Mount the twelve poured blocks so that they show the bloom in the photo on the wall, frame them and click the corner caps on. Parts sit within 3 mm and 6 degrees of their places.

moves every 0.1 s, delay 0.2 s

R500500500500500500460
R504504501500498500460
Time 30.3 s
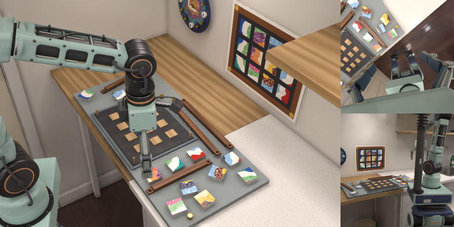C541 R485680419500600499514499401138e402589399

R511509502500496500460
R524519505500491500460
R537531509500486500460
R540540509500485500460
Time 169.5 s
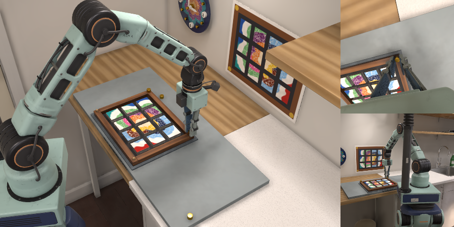C541 R519733499501600500554500416015e457612461

R500514500
hold
hold
R500508499500500500500
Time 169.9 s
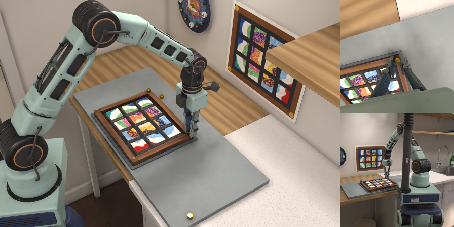C541 R519734499501600500554500416015e458613462

R500505499
R500501500
R500498500
R500497500
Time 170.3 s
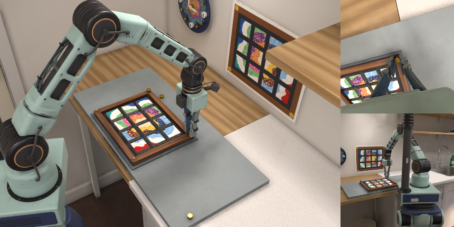C541 R519734499501600501554500416015e458613461

hold
hold
hold
R500500500
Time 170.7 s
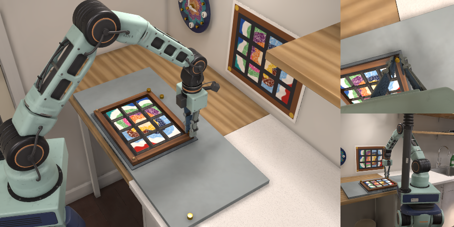C541 R519734499501600500554500416015e457612461

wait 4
R500500500
hold
hold
hold
R500500500500500500510
R500500500500500500508
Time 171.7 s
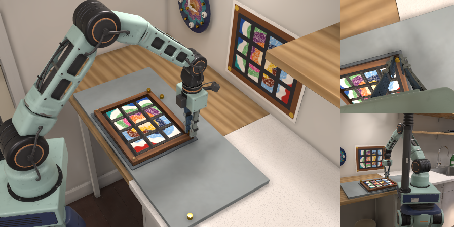C541 R519734499501600501554500416015e457612461

hold
hold
R500498500
R500493500
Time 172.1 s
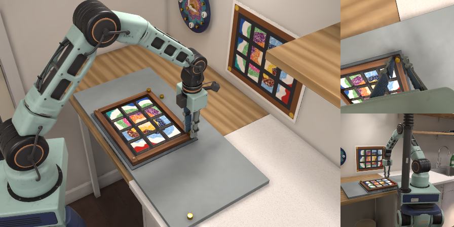C541 R519734499501600501554500416023e457612461

R500487499
R500483494
R500484484
R499491469
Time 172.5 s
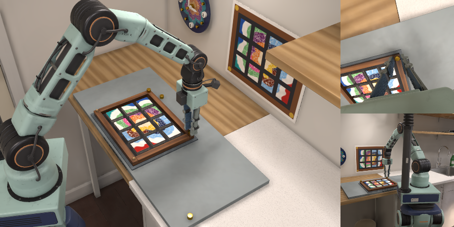C541 R519730498501600501554500416023e456611460

R499497456500500500505
R499500446
R498500440
R498500439499500501500
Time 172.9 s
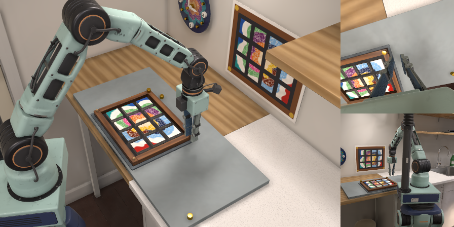C541 R519727483501600501555500416026e453606453

R498500439
R498500439
R498500439
R498500438
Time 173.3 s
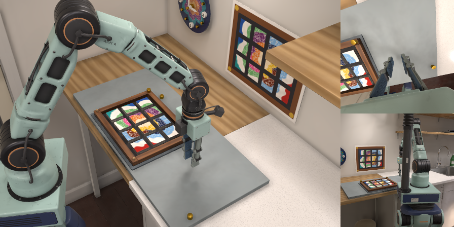C541 R518727456501600500555500416028e451601442

R498500440
R499500444
R499503452
R499510466499500501500
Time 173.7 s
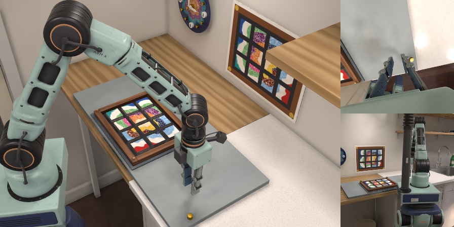C541 R516727430501600501555500416028e449599432

R499515480
R500515492
R499512498
hold
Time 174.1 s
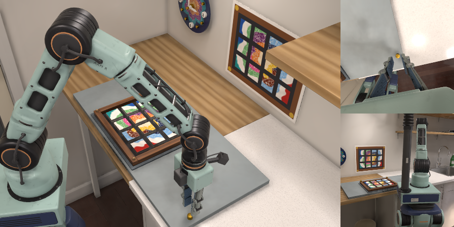C541 R516731417500600500555500416028e452601426

R500501501
hold
hold
R500507500
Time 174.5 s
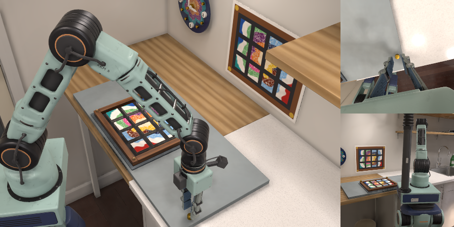C541 R516733417500600500555500416028e454602426

R500514501
R500515501
R501510500
R500506500
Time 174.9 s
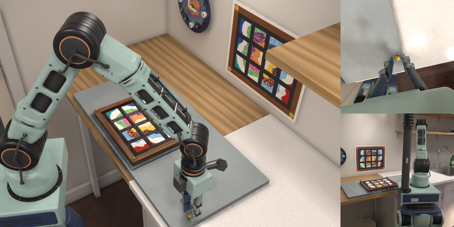C541 R516737417500600500555500416028e455603426

R500503500500500500472
hold
hold
hold
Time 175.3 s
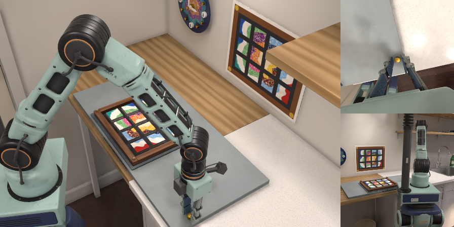C541 R516740417499600500555500416027e458604426

hold
hold
R500499500
R500494500
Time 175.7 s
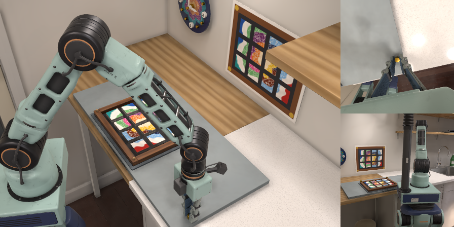C541 R516740417499600500555500416015e458604426

R500487500
R498477502
R494470506
R486472516
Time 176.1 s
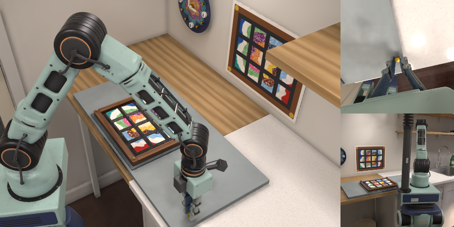C541 R516736417500600500555500416015e456603426

R477481527
R468491538
R462497544
R460500546
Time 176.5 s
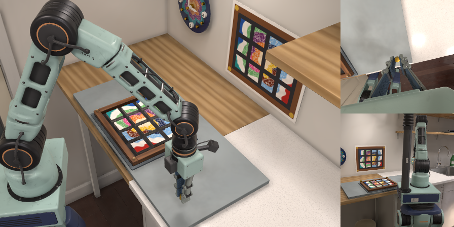C541 R508725426500600499555499416015e445597429

R459500546
R459500547
R460500546
R462500544
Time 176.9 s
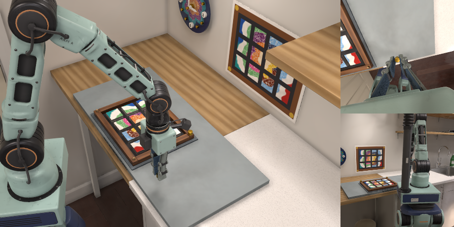C541 R491725446500600499555499416015e432592433

R466500540
R474503531
R482506520
R491510510
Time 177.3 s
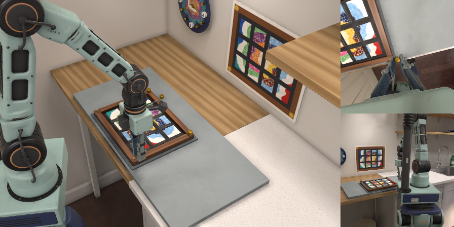C541 R475725465501600499555499416015e424591436

R498512503
R501509501
R501505500
hold
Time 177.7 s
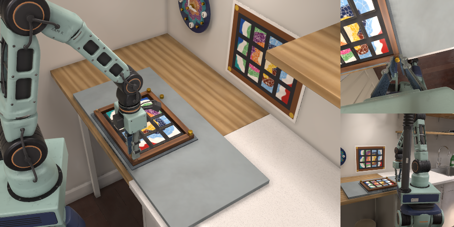C541 R472730469500600499555500416015e425591438

hold
hold
R500501500
R500502500501500499500
R500503500
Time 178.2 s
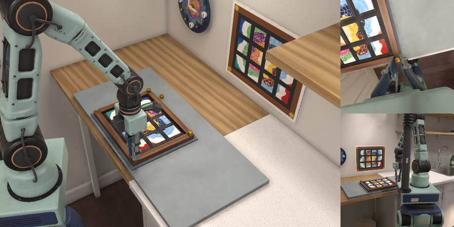C541 R472730469500600500555500416015e426591438

R500504500
R500505500
R500505500
R500507499
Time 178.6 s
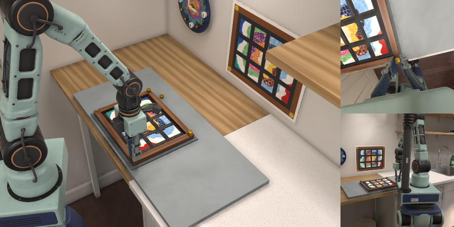C541 R472732469501600500555500416015e427592439

R500509499
R500507499
R500507499
R500509499
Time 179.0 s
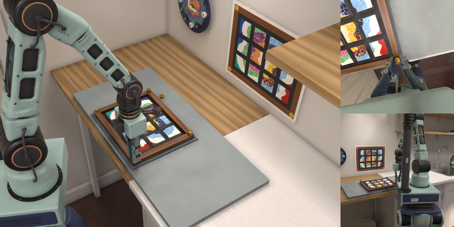C541 R472734469501600501555500416015e429592440

R500511499
R500511499
hold
hold
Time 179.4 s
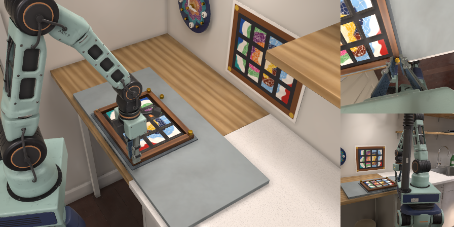C541 R472734469501600501555500416015e430592440

R500508499
R500505499
R500501499
R500498499
R500497499
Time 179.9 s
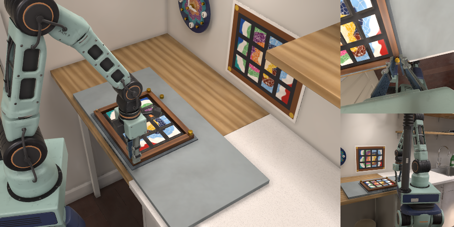C541 R472734469501600501555500416015e429592440

hold
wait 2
R500500500
hold
hold
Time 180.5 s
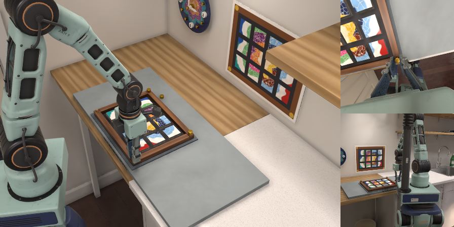C541 R472734469500600501555500416015e429592440

hold
R500500500
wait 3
R500500500500500500510
R500500500500500500508
hold
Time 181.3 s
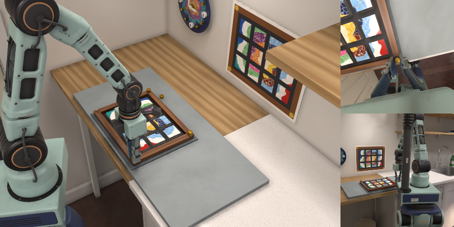C541 R472734469500600501555500416015e429592440

hold
R500499500
R500494500
R501488501
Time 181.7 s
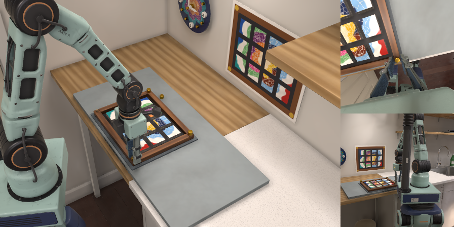C541 R472734469500600500555500416023e429592440

R502483505
R503484512
R506490527
R509497540
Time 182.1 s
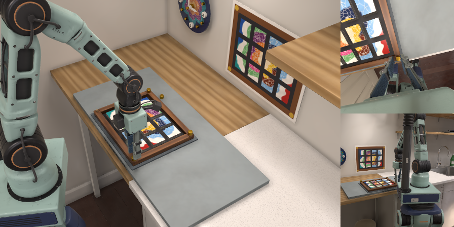C541 R473728470501600501555500416023e426591438

R512500551
R514500557
R513500559
R513501560
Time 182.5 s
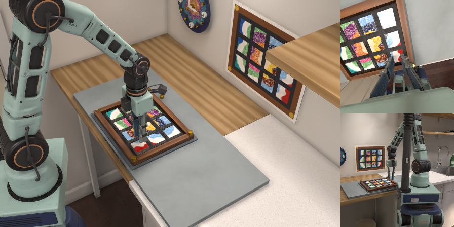C541 R477727489500600500555500416023e431593444

R514501559
R514500558
R513500559
R513500559
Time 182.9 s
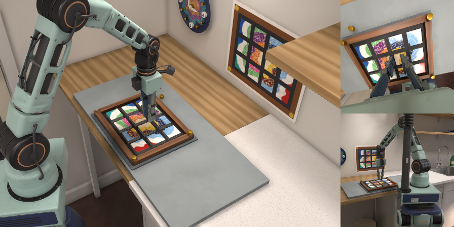C541 R483727515500600500555500416023e440601458

R514500560500500500500
R514500558
R512501551
R510502542
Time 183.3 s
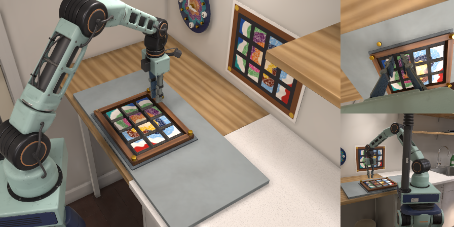C541 R490727541499600499554499416023e448613474

R507507527
R504513514
R502515505
R501513501
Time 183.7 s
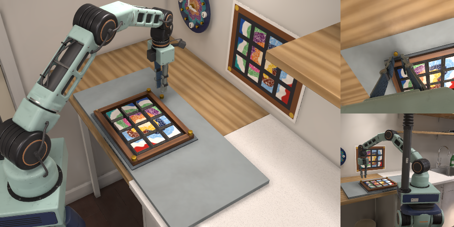C541 R493729556499600499554499416023e452626486

R500507500
R500502500
hold
hold
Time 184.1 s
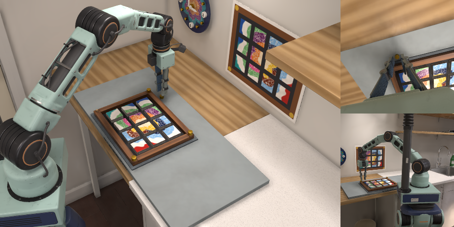C541 R494734557500600500554500416023e452629487

R500507500
R500513500
R500514500
R500510500
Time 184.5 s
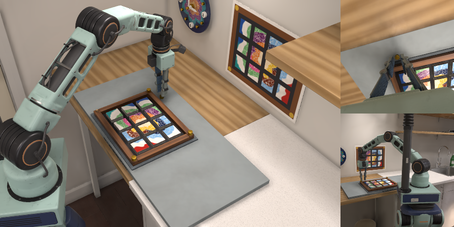C541 R494736557500600500554500416023e453629487

R500506500
R500503500500500500477
hold
hold
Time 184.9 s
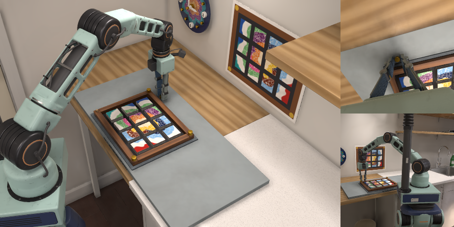C541 R494739557500600500554500416023e453631488

hold
hold
hold
hold
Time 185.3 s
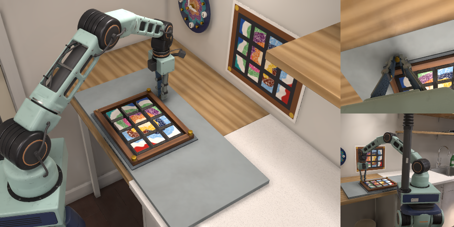C541 R494740557500600500554500416016e453632489

R500495500
R499488499
R497477498
R493469497
R482472492
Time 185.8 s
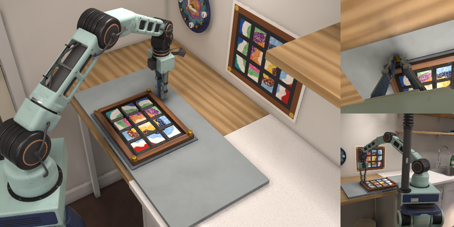C541 R493737557500600500554500416016e453630488

R469480486
R457490480
R449496476
R446500474
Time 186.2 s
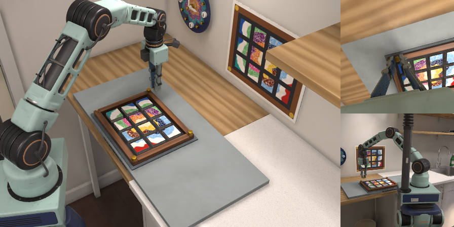C541 R486726553500600500554500416016e447620483

R445500474
R445500474
R445500474
R448500475
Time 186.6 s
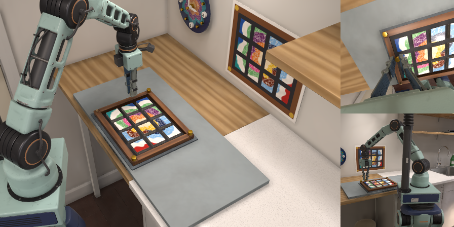C541 R462725543501600500554500416016e435607474

R453500478
R465503483
R477506489
R489509496
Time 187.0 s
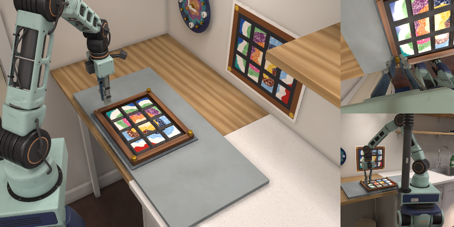C541 R440725532501600500554500416016e424599466

R497511499
R500509500
R500505500
R500502500
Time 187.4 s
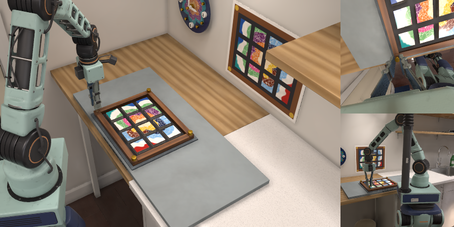C541 R433729529500600500554500416016e422599466

hold
hold
hold
R500501500
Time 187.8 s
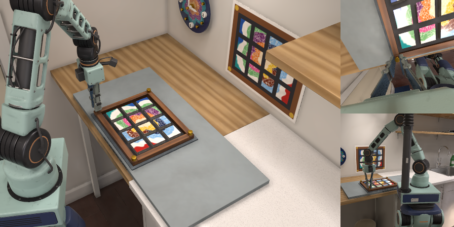C541 R433730530500600500555500416016e423599467

R500502500
R500503500500500501500
R500504500
R500505500
R500505500
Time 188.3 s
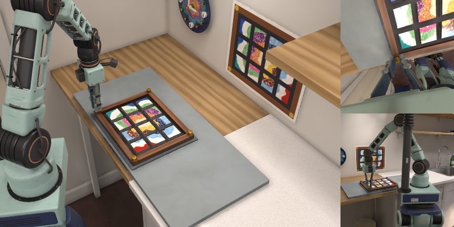C541 R433731529499600500555500416016e423600467

R500505500
R500506500
R500506500
R500509500
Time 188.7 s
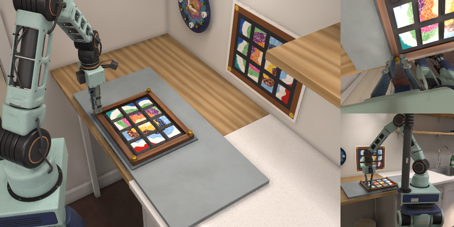C541 R433733530499600500555500416016e424600469

R500511500
R500513499
R500513499
hold
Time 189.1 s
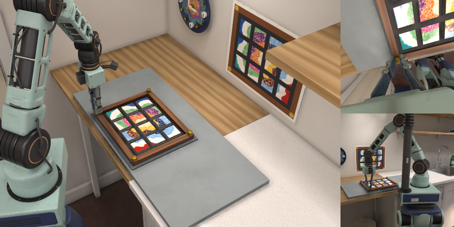C541 R433734530499600500554501416016e424601469

hold
R500506499
R500501499499500500510
R500501499499500500507
hold
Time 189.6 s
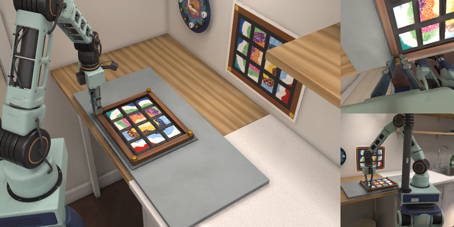C541 R433734530500600500554500416015e424601470

R500501499
R500500500
R499495500501500500500
R499490500
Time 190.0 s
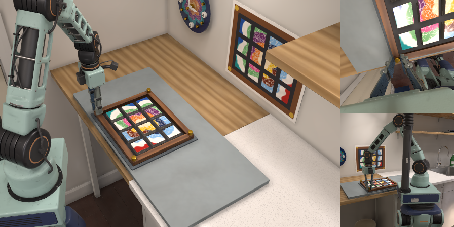C541 R433734530500600499554499416022e424601470

R499490499
R500494500
hold
hold
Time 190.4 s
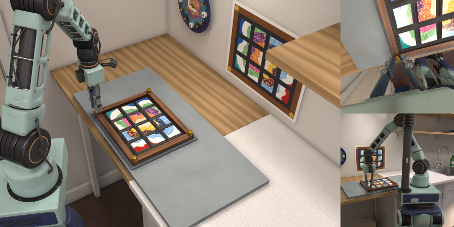C541 R433731529500600500554500416022e423599467

R500500500500500500478
hold
hold
hold
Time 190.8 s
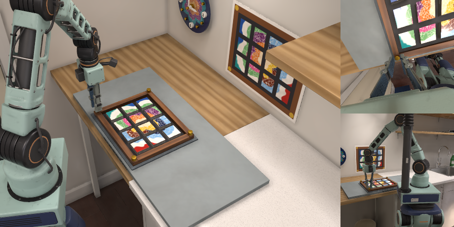C541 R433730529500600500554500416021e423599467

hold
R500504500
R500507500
R500509500
